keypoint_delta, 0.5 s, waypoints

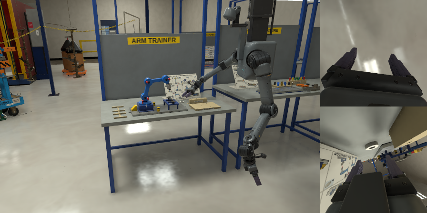R 260 630 2296, -74 52 -42, 41 -15 -90, 70. L 596 861 1165, 42 91 0, -18 8 -98, 94. Base. Camera 1456, 0 31 95, 100 2 0

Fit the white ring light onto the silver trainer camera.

R496529494494489496510515502 L500500500 B500500500
